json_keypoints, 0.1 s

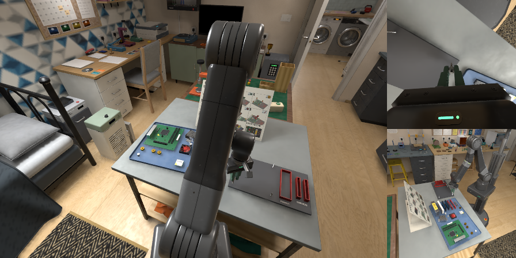R 364 -200 66, 0 0 -100, -21 98 0, 12. Base. Camera -85 -3 744, 76 -2 -65, -3 -100 0
{"arm": {"points": [363.9, -200.7, 185.9, 367.3, -216.1, 65.8, 360.6, -184.6, 65.9]}, "base": [0.0, 0.0, 0.000]}

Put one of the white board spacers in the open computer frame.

{"arm": {"points": [365.3, -200.6, 173.7, 367.4, -210.4, 53.7, 363.2, -190.5, 53.7]}, "base": [0.2, 0.2, 0.000]}
